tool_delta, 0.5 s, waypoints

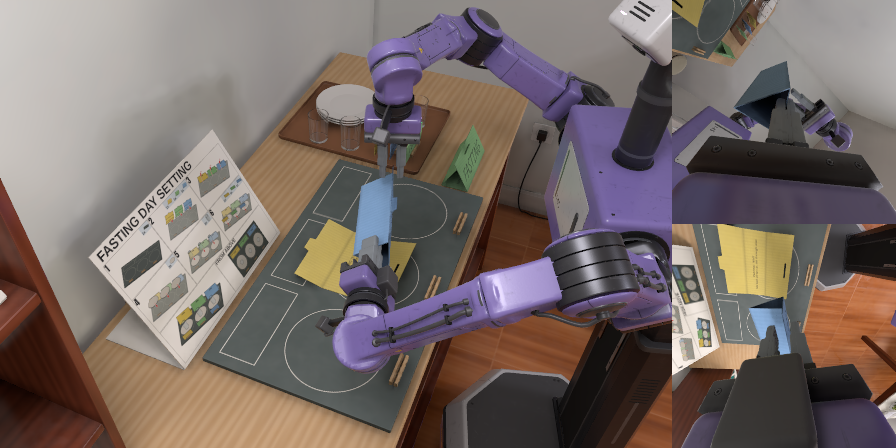R 102 737 916, 4 100 0, 99 -4 -11, 20. L 61 781 761, 10 3 99, -53 -84 8, 0. Base. Camera 1094, 0 69 72, 100 0 0

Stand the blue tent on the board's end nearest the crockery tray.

R454505491524498500514 L498488500499500458500 B500500500
